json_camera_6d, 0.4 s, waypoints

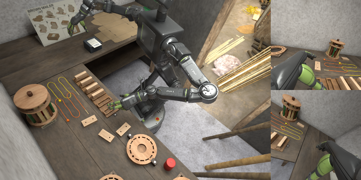R -405 -413 1230, -9 63 78, -88 32 -36, 96, tips 15 -12 123, 21 106 124, 4 106 125, -13 107 122, -28 104 102. L -118 64 1016, -78 7 62, 52 -49 70, 96, tips 15 12 123, 24 -104 125, 6 -106 125, -10 -40 66, -22 -39 59. Base. Camera 1001, 9 -63 -77
{"right": {"position": [-0.405, -0.413, 1.230], "rotation": [0.475, 0.712, -0.518, -0.875, 0.321, -0.362], "gripper": 0.096, "thumb": [0.015, -0.012, 0.123], "index": [0.021, 0.106, 0.124], "middle": [0.004, 0.106, 0.125], "ring": [-0.013, 0.107, 0.122], "little": [-0.028, 0.104, 0.102]}, "left": {"position": [-0.118, 0.064, 1.016], "rotation": [-0.358, -0.867, -0.346, 0.516, -0.493, 0.700], "gripper": 0.096, "thumb": [0.015, 0.012, 0.123], "index": [0.024, -0.104, 0.125], "middle": [0.006, -0.106, 0.125], "ring": [-0.010, -0.040, 0.066], "little": [-0.022, -0.039, 0.059]}, "base": [0.000, 0.000, 0.000]}

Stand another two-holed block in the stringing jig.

{"right": {"position": [-0.406, -0.412, 1.230], "rotation": [0.474, 0.712, -0.518, -0.876, 0.320, -0.362], "gripper": 0.096, "thumb": [0.015, -0.012, 0.123], "index": [0.021, 0.106, 0.124], "middle": [0.004, 0.106, 0.125], "ring": [-0.013, 0.107, 0.122], "little": [-0.028, 0.104, 0.102]}, "left": {"position": [-0.119, 0.064, 1.017], "rotation": [-0.359, -0.867, -0.346, 0.517, -0.493, 0.700], "gripper": 0.096, "thumb": [0.015, 0.012, 0.123], "index": [0.024, -0.105, 0.124], "middle": [0.006, -0.106, 0.125], "ring": [-0.010, -0.040, 0.066], "little": [-0.021, -0.039, 0.059]}, "base": [0.017, -0.065, 0.221]}
